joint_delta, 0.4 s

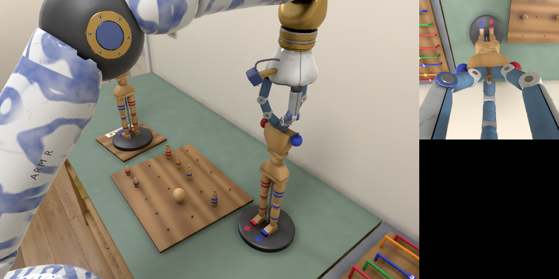R joints -10 37 -12 55 10 89 -60, 614 44 323, 0 4 -100, 51 86 3, 7, tips 0 -11 146, 10 5 145, -11 6 146. Torso joints 590. Base. Camera 204 -283 624, 48 67 -56, 81 -59 -1

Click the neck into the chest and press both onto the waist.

R499502501520500478499504t500520488i476485482m524486482 B500500500
